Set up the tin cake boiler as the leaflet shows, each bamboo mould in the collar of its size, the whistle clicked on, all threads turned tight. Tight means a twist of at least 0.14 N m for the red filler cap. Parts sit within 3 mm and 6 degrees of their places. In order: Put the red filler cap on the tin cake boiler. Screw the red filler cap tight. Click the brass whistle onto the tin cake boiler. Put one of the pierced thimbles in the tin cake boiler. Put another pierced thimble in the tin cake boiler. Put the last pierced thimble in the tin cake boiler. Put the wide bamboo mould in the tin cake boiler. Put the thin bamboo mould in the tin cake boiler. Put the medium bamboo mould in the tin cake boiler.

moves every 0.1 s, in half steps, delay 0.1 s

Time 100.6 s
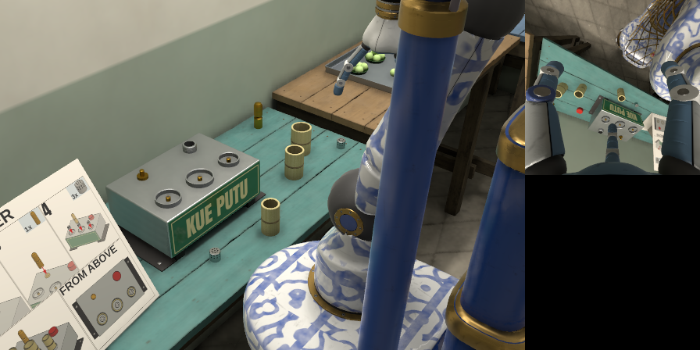C535 R555629497500600500437500422142t500418647i571541647m429541647e562558417

hold
B500497500
B501488500
B502476500
B502465500
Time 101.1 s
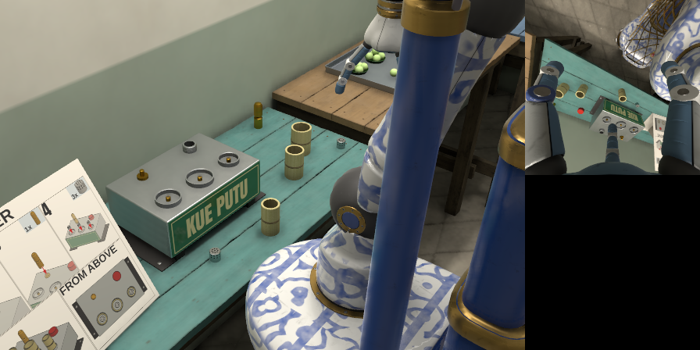C535 R557629499500600500437500422142t500418647i571541647m429541647e564558418

B503458500
B503454500
B503454501
B503457501
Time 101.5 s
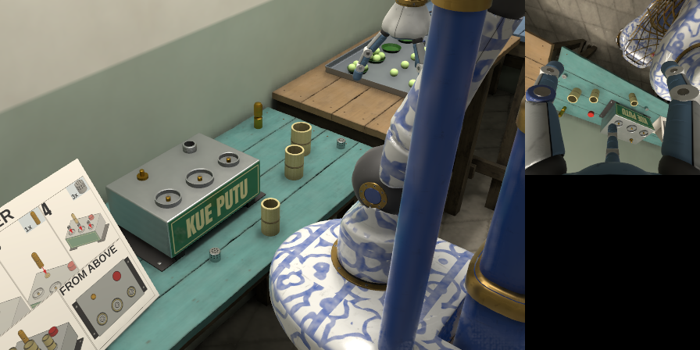C535 R568629515500600500437500422142t500418647i571541647m429541647e574558433

B503463500
B502472500
B501484500
hold
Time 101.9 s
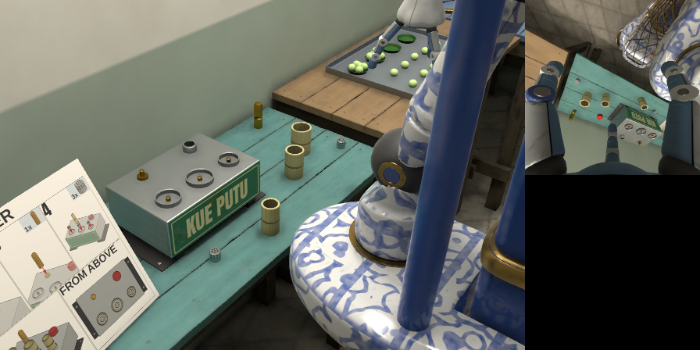C535 R576629527500600500437500422142t500418647i571541647m429541647e583558446

hold
hold
hold
R483510507t500502500i499499500m501499500
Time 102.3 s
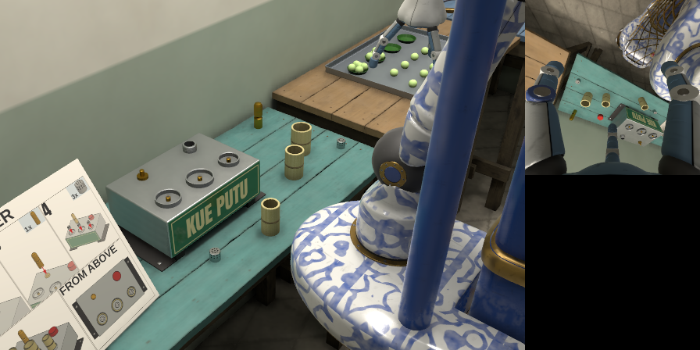C535 R577629527500600500437500422142t500418647i571541647m429541647e584558447

R462524513t500507500i494497500m506497500
R443536521t500512500i490494500m510494500
R433542527t500511500i490495500m510495500
R423546530t500509500i491495500m509495500
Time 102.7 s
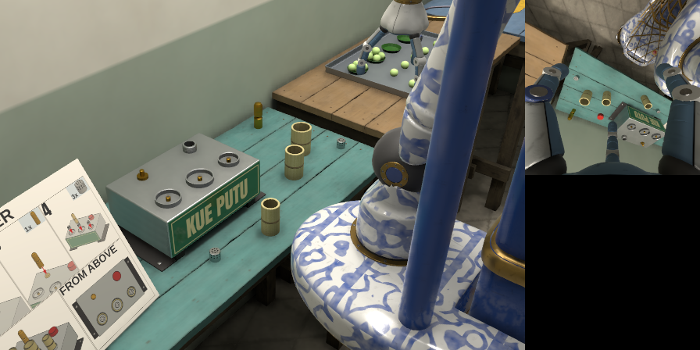C535 R567635531500600500437500422130t500427647i563536647m437536647e579556451

R417550530t500506500i491495500m509495500
R414554531t500505500i491494500m509494500
R414554531t500505500i491495500m509495500
R414552531t500506500i491495500m509495500
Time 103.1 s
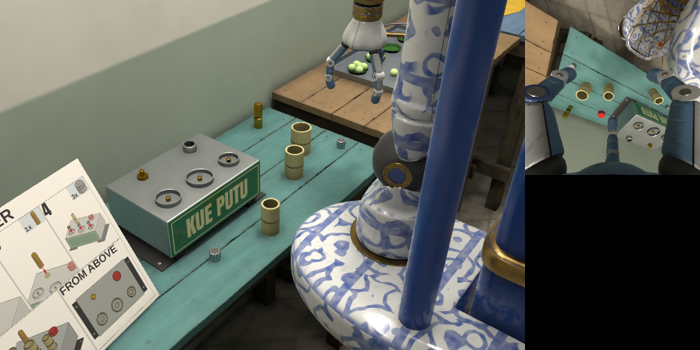C535 R550646537501600499437500423108t500436647i553530647m447530647e563554462

R414552531t500507500i491495500m509495500
R414554533t500508500i490494500m510494500
R414554533t500508500i490494500m510494500
R414554531t500508500i490494500m510494500
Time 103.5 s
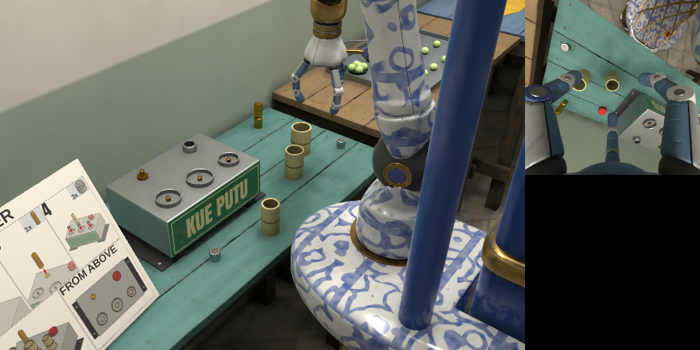C535 R531657545501600499437500423086t500444647i542524647m458524647e542557472

R414552531t500508500i496497500m504497500
R414552531t500508500i495497500m505497500e427542537
R414554531t500511500e429546536
R414554531t500504499i493496498m508496498e438548537
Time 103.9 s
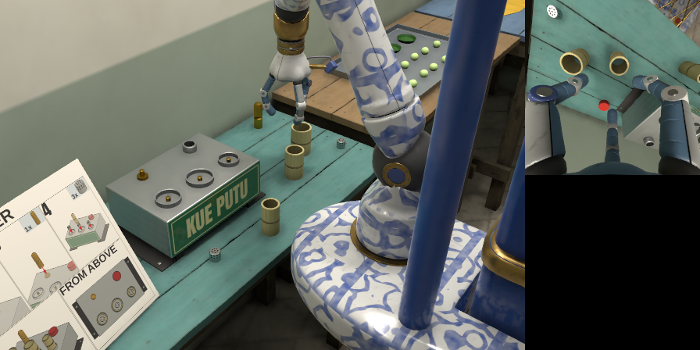C535 R513668551501600500437501423069t500454647i535520647m465520647e525565481

R414552531499500504500t500517496i477487492m523487492e444550537
R413552529t500504500i499500500m500500499e447554535
R415554529t500511498i492495498m508495498e449558534
R417556530t500496501i512507503m488507503
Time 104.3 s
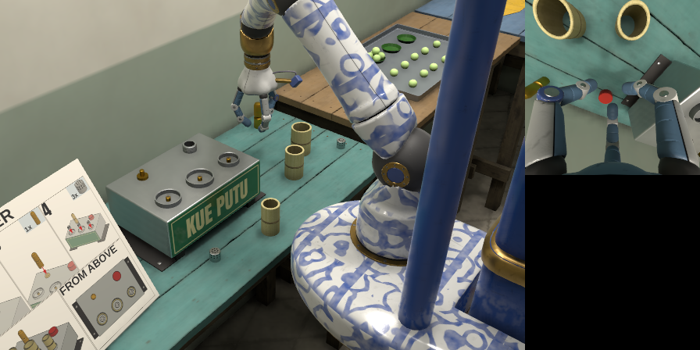C535 R494680558501600499437500423043t500466646i523513644m477513644e512577489

R419558529t500497501
R433554525
R450546519m496502501
R472536510
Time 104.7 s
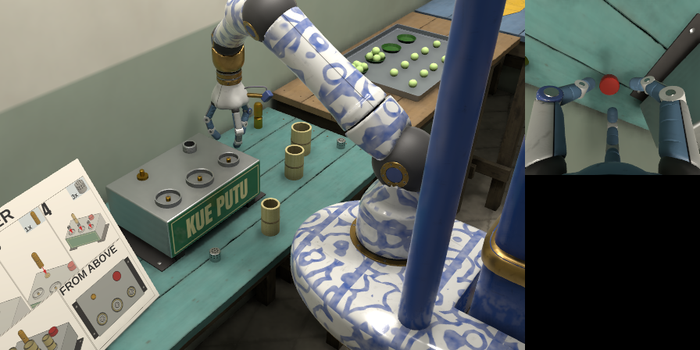C535 R479692564501600499437500422058t500463647i532518646m468518646e502591496

R491526503
R497514501
R499506502
hold
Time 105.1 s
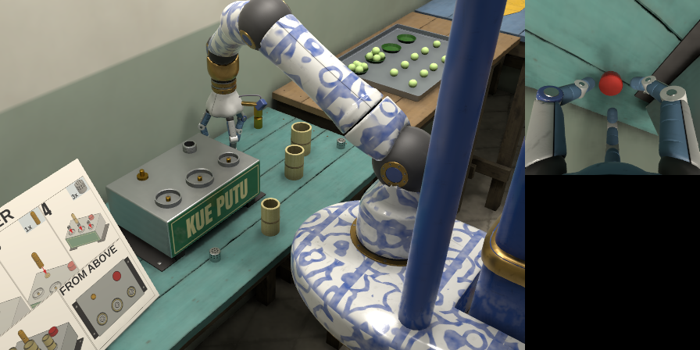C535 R476697565500600500437500422059t500463647i533519646m467519646e500595499

hold
hold
R499518502t500501500i499500500m501500500
R501534504t500508498i491495498m510495498
R501536504t500502500i499499500m502499500e491522508
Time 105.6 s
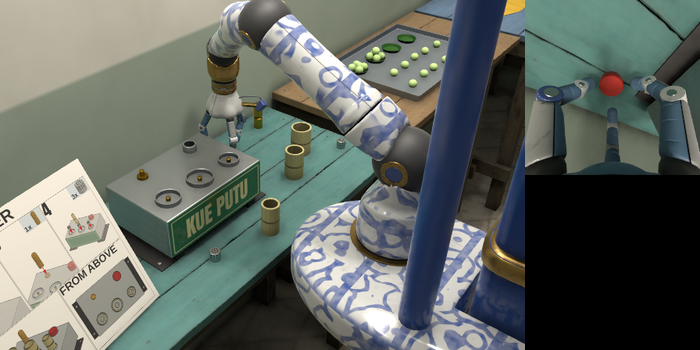C535 R476699565500600500437500422059t500463647i533519646m467519646e500596499

R501528503t500507498i492495498m508495498e491518503
R500516500t500498501i502501501m497501501
R500506500t500498501
hold
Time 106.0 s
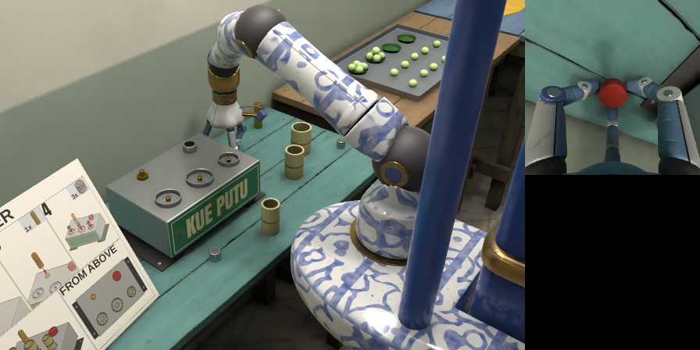C535 R476705566500600500437500422046t500469645i527515645m474515645e498600501

hold
Rm499501500
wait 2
Rt500506500i496498500m505497500
Rt500512500i491495500m510494500
Rt500512500i490494500m510494500
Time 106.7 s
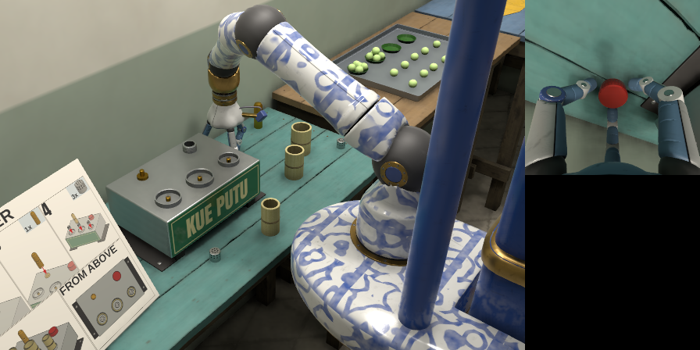C535 R476705566500600500437500422052t500466647i529517646m470517647e498600501

Rt500504499i496498499m504498499
Rt500509496i488493495m511494495
Rt500517491i479487488m521488488
Rt500521490i474484485m525486486
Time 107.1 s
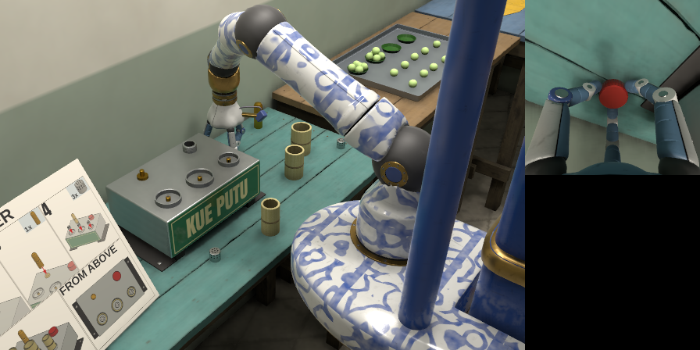C535 R476705566500600500437500422038t500474647i524514646m477513646e498600501

Rt500514494i481488491m517490492
Ri483488492m516491493
hold
hold
R500478500500498500500
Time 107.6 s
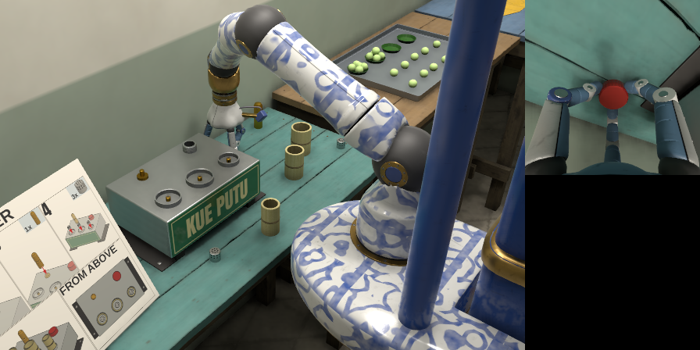C535 R476705566500600500437500422036t500475646i523514646m478513646e498600501

R501454498500494500500
R497432495500488500500
R495420490500484500500
R490410480500480500500
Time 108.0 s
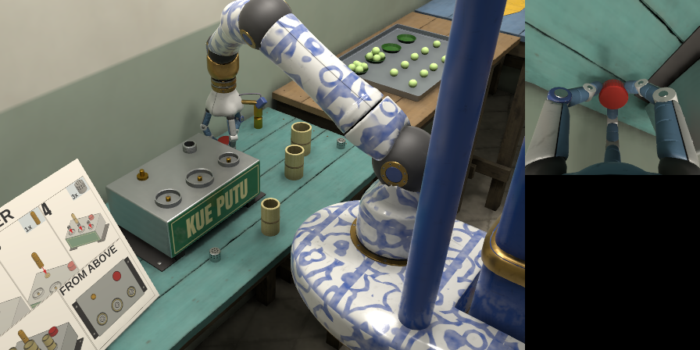C535 R476694565500600500442500419036t500475646i523514646m478513646e500595499

R483408469500478500500t500516494i480486490m519490491e513454460
R476414457500478500500t500518492i478485488m521488489
R472422445501478498500t500520491i475483486m524487487
R467432435500478500500
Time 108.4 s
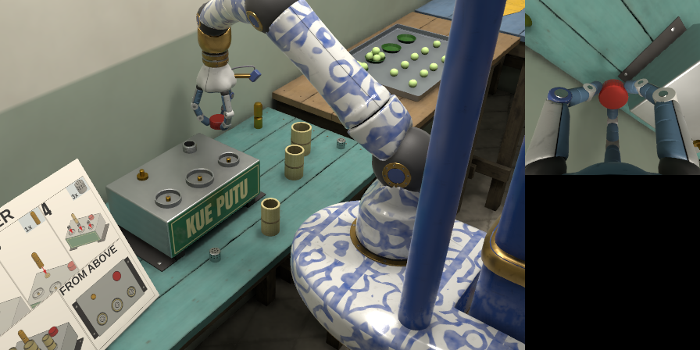C535 R472675557499600501456500410036t500475646i523514646m478513645e504584490

R461442426498478499500
R459452419498478499500m523487488
R459464419500478500500
R466486430500480500500t500517492i478486488m519489490e500486460
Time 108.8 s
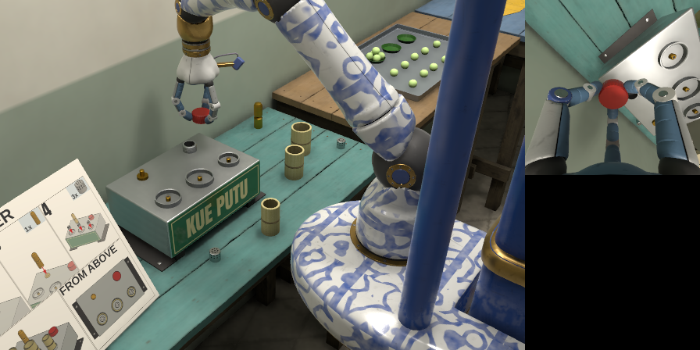C535 R463663541499600501471500404035t500475646i524513646m479513645e507576479

R472506445498484499500t500514494i482488491m515491493
R483518467498490499500
R495522490
R500516500500498500500
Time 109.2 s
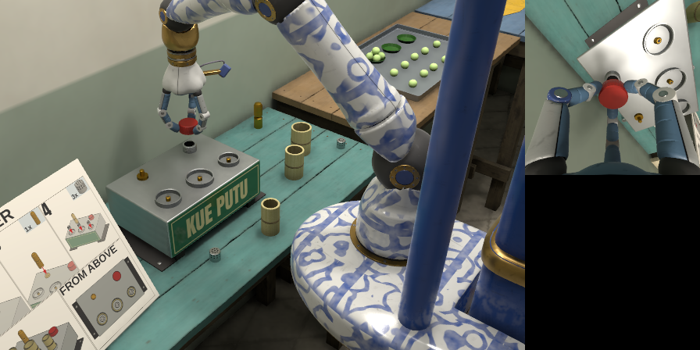C535 R458664531500600500481500402036t500475646i524513646m478512646e507574473

hold
hold
R500500500
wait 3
R500510500
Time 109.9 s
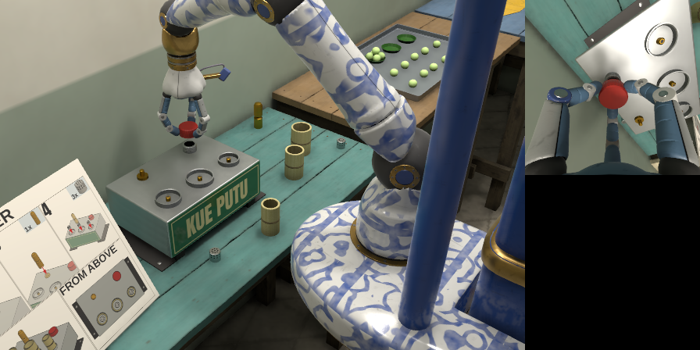C535 R458666531500600500482500402036t500475646i524513646m478512646e507574473

R498522499
R497526501
R499524502
R502520501
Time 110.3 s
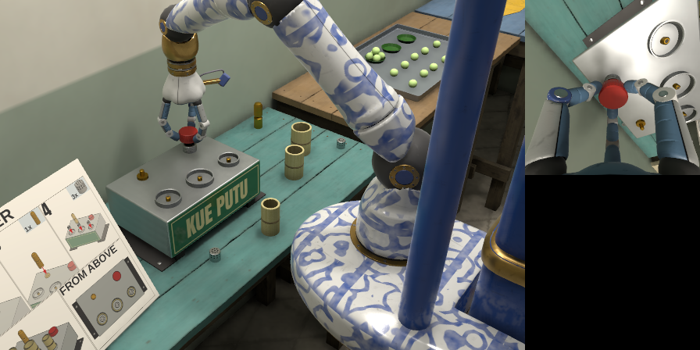C535 R458670531500600500482500402036t500475646i524513646m478512646e505576474

R500516500
R500510500
R500506500
hold
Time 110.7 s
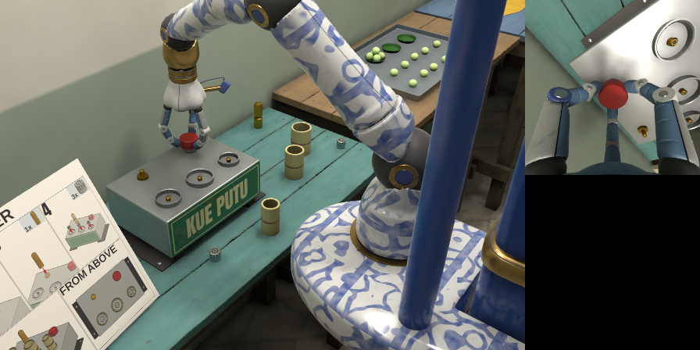C535 R458674531500600500482500402036t500475646i524513646m478512646e504577475

Ri483487491m515491493
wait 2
R500500500500524500500t500511495i486489493m511493495
R500500500500550500500t500509497i489491495m509495497
R500500500498576499500t500508497i490492495m506496497e483510482
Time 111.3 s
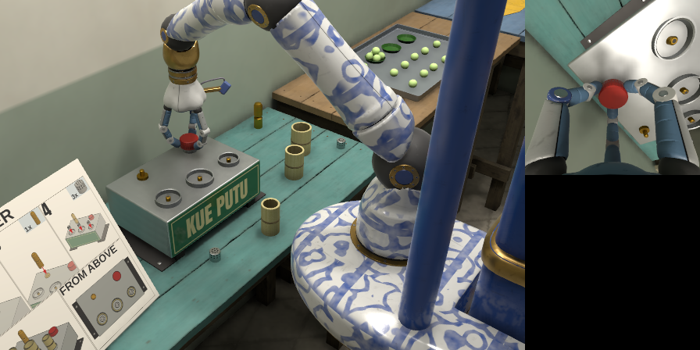C535 R458674531500600500475500403036t500474646i524513646m478513646e504577474

R500500500498594499500t500508497i490493496m505496498
R500502500501602498500i489493495m507495497
R500502500501604498500t501511496i487492494m508494496
R500502500500604500500t501513495i485491493m511493495e478518476
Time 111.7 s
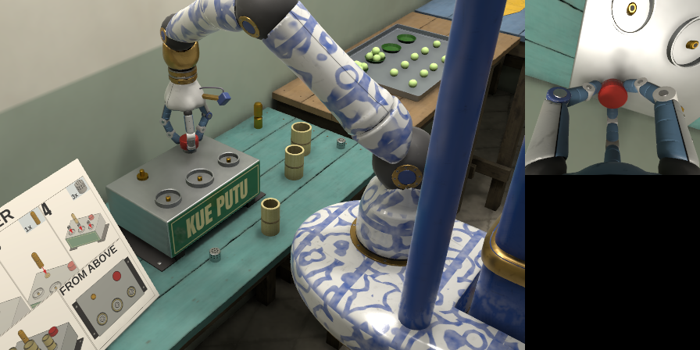C535 R458674531500600500421500439037t500474646i524512646m478512646e500579470

R500500500500604500500i485490493m512493495
R498500499500604500500t501514495i484490493m512493495
R498502499500604500500e479520481
R498502499500604500500
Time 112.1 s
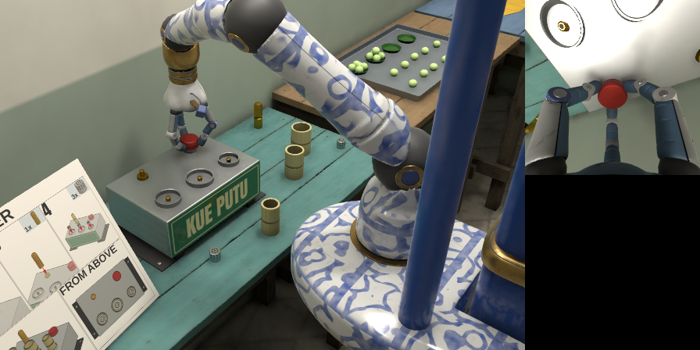C535 R458674531500600500401500513036t500473646i524512645m478512645e496583466

R498502499498604499500t501513495i485491493
R498502499500606500500e477526480
R498502499501606498500i487491494m511495496
R498502499500604500500t501512495
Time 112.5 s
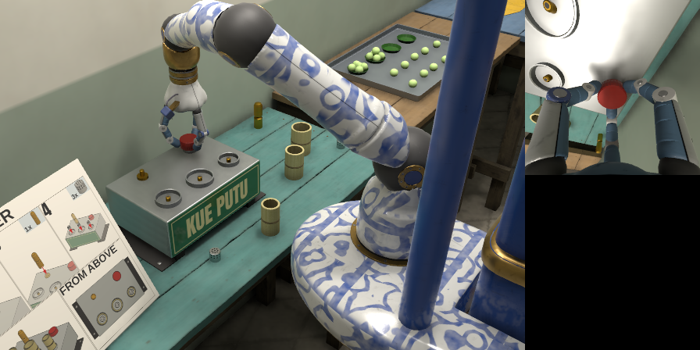C535 R458674531500600500440500580036t500473646i523512645m477511646e492587462

R498502499500604500500i488491495m511495496e482526486
R498502499500604500500
R497502501500604500500e482530486
R499504502500604500500t501513495i487489494m513494495
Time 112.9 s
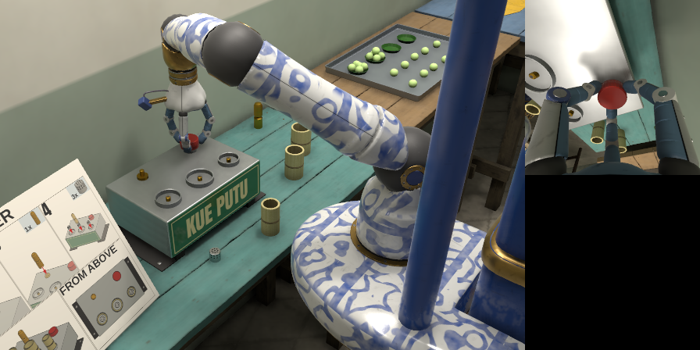C535 R458674531500600500515500599037t500474646i523513645m477512646e488593458

R497504501500604500500
R497502501500604500500i487489493m514493494e484528491
R499504502498604499500
R499504502498606499500e483530493
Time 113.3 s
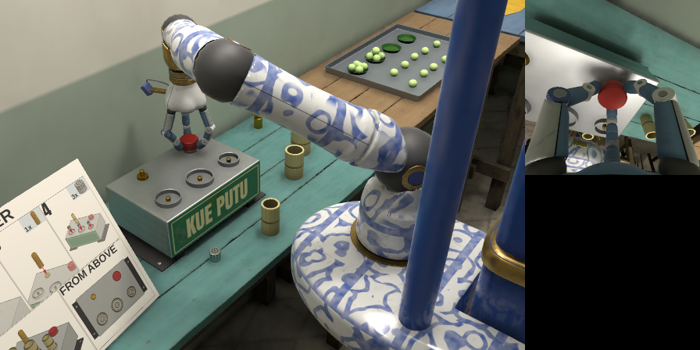C535 R458674531500600500581500559036t500474646i523513645m477512646e484599455

R499504502501602498500t500510496i490491495m510495496
R499504502501582498500t500503499i496497499m503498499
R499502502500558500500t500499500i500500501m499500500
R499504502500530500500t500498500i501500500
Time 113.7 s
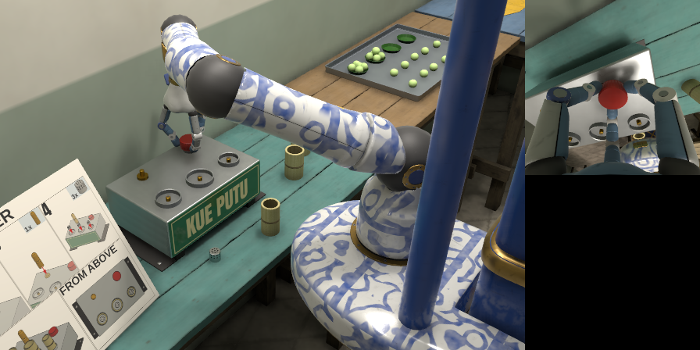C535 R458674531500600500600500491037t500474646i523513645m477513646e482604454

R499504502500510500500t500498500i501500500m498501500
Rt500498500i502501499
Rt500498500
R502500501500496500500m499500500
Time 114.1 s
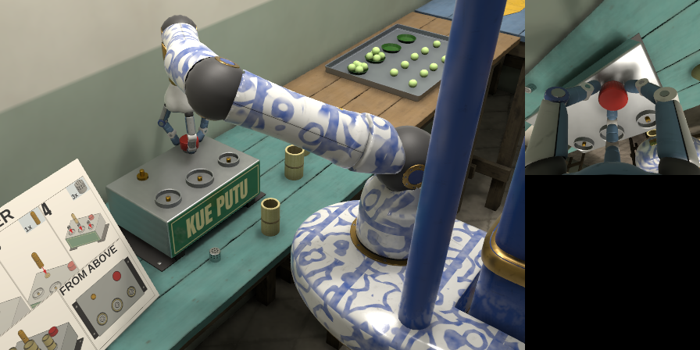C535 R458674531500600500597500477042t500472646i525514646m474514646e481604454

R502498501500476500500i500500501e500500500
R502498501500450500500i499500500
R500498500500424500500t500499500i500500501m499501500
R500498500500404500500i501500500e511478504
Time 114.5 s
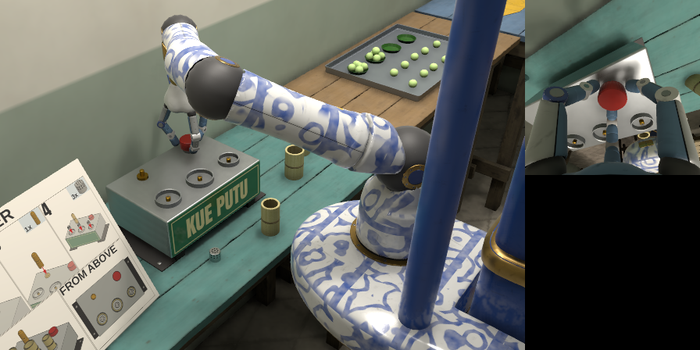C535 R458674531500600500600500496044t500470646i526515646m474514646e482604454

R500500500499396502500
R500500500499394502500i501501500m500501500
R502498501500394500500t500499500e514474509
R500498500500394500500
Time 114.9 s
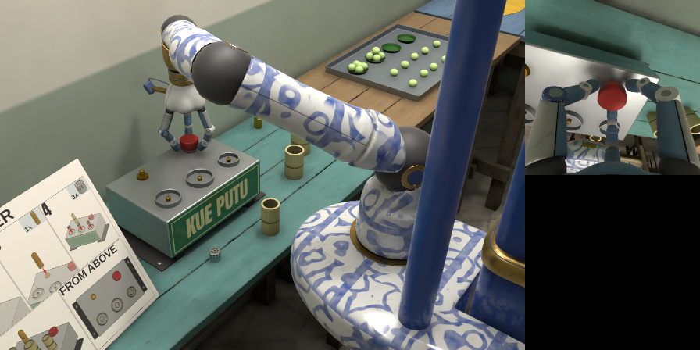C535 R458674531500600500575500566046t500469646i527515646m473515646e485598456

R500498500499394502500
R500498500499394502500e517474512
R500498500500394500500
R498500499500394500500
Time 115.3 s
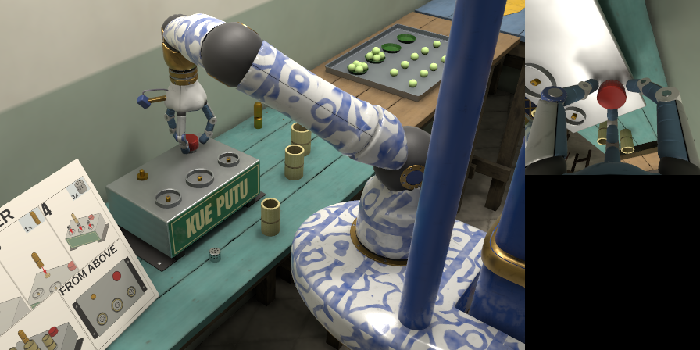C535 R458674531500600500505500600047t500469646i527516646m473516646e488592459

R500498500499394502500e517478514
R502498501499394502500
R500500500500394500500
R500500500500394500500
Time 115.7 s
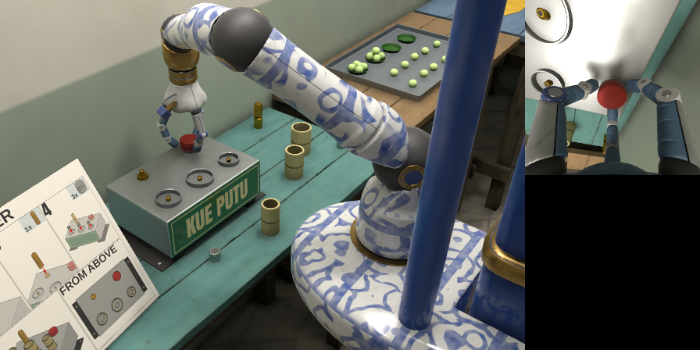C535 R458674531500600500431500573047t500469646i527516646m473516646e492587462

R500498500499394502500e520480517
R500498500499394502500
R500500500500394500500
R500498500502394501500e519482519
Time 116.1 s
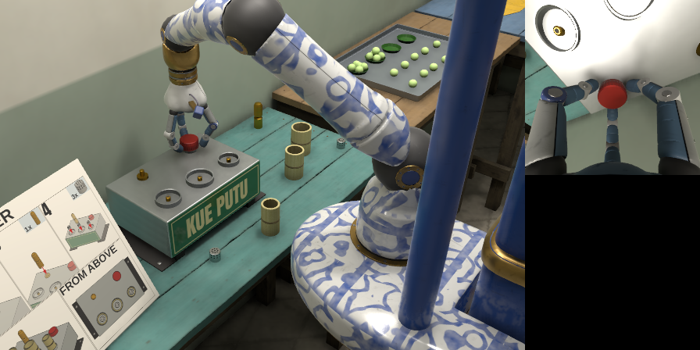C535 R458674531500600500400500500047t500469646i527516646m473516646e496582467

R501498498499394502500
R500498500499396502500e517486518
R501498503500406500500
R501500498500420500500t500502500i499499500m502499500
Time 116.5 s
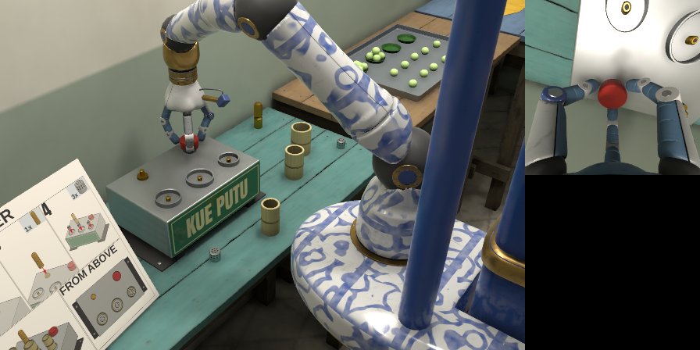C535 R458674531500600500430500428047t500469646i527516646m473516646e501579471

R500500500499442502500t500504500i497498500m504498500
R502500501502464501500
R500500500500482500500t500503500
Rt500503499i495497498m506497498
